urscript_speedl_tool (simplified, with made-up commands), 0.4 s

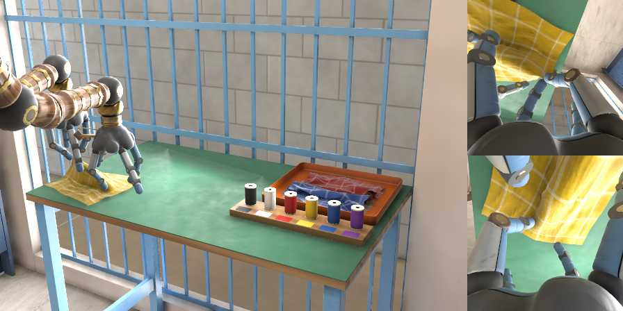R -368 610 1527, 0 100 0, 80 0 60, 66, tips 0 -43 179, 146 0 158, 0 43 179, -146 0 157. L -525 555 1622, 4 100 6, -90 6 -42, 0, tips 0 10 176, 116 0 177, 0 -8 175, -116 0 177. Base. Camera 618, -1 33 94, 100 2 0

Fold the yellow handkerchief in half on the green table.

right: speedl(in_tool([0.000, -0.010, 0.011, 0.00, 0.00, -0.02]), a=5)
right: rq_move(168)
right: set_thumb([0.000, 0.000, 0.000])
right: set_index([0.000, 0.000, 0.000])
right: set_middle([0.000, 0.000, 0.000])
right: set_ring([0.000, 0.000, 0.000])
left: speedl(in_tool([0.000, 0.000, 0.000, 0.00, 0.00, 0.00]), a=5)
left: rq_move(255)
left: set_thumb([0.000, 0.000, 0.000])
left: set_index([0.000, 0.000, 0.000])
left: set_middle([0.000, 0.000, 0.000])
left: set_ring([0.000, 0.000, 0.000])
set_base([0.000, 0.000, 0.000])
